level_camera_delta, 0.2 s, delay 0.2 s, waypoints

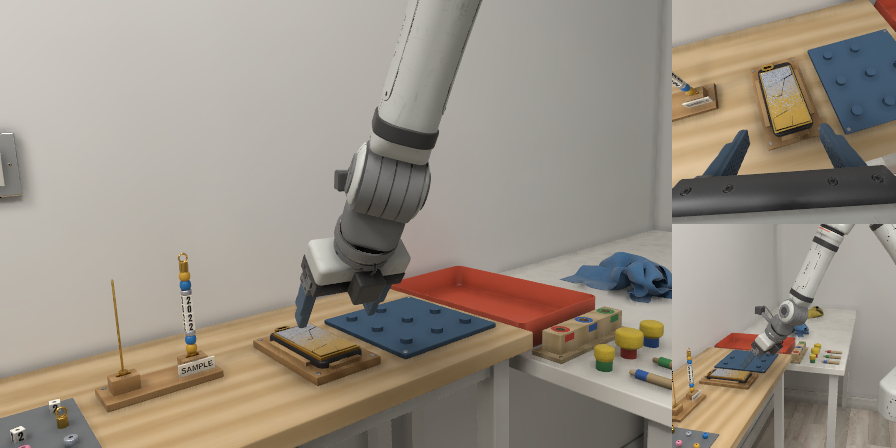R -10 225 693, -26 77 59, 92 1 39, 83. Camera 320, -1 17 99, 100 5 0

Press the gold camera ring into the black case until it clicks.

R502500498501499499506
